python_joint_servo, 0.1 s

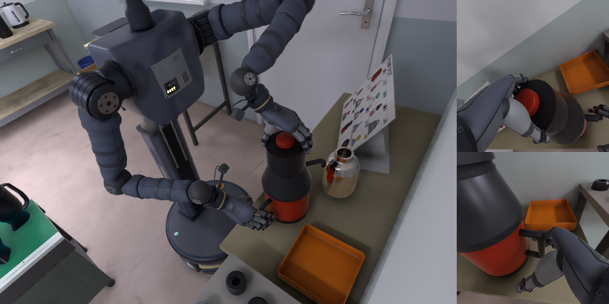R joints -11 14 -20 110 18 -41 46, 445 -65 68, 14 65 -74, 98 -20 0, 94, tips 15 -7 124, 21 101 125, 4 101 125, -12 102 122, -28 101 104. L joints 105 18 -109 115 62 -85 115, 491 28 304, 0 0 -100, -96 -26 0, 96, tips 15 10 123, 21 -113 119, 4 -112 122, -13 -108 121, -28 -106 101. Torso joints 739. Camera 785 -454 860, -53 48 -70, 77 61 -17
right.servo_j([-0.193, 0.251, -0.344, 1.915, 0.309, -0.717, 0.803])
right.gripper.move(0.094)
right.move_thumb(0.015, -0.007, 0.124)
right.move_index(0.021, 0.101, 0.125)
right.move_middle(0.004, 0.101, 0.125)
right.move_ring(-0.012, 0.102, 0.122)
right.move_little(-0.028, 0.101, 0.104)
left.servo_j([1.835, 0.321, -1.906, 2.002, 1.090, -1.485, 2.016])
left.gripper.move(0.096)
left.move_thumb(0.015, 0.010, 0.123)
left.move_index(0.021, -0.113, 0.119)
left.move_middle(0.004, -0.112, 0.122)
left.move_ring(-0.013, -0.108, 0.121)
left.move_little(-0.028, -0.106, 0.101)
torso.move(0.739)

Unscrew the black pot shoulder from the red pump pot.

right.servo_j([-0.193, 0.251, -0.344, 1.914, 0.308, -0.716, 0.803])
right.move_thumb(0.015, -0.008, 0.124)
right.move_index(0.021, 0.102, 0.125)
left.servo_j([1.797, 0.185, -1.868, 1.833, 1.262, -1.725, 2.356])
left.gripper.move(0.092)
left.move_thumb(0.016, -0.007, 0.126)
left.move_index(0.020, -0.103, 0.122)
left.move_middle(0.004, -0.105, 0.123)
left.move_ring(-0.012, -0.109, 0.120)
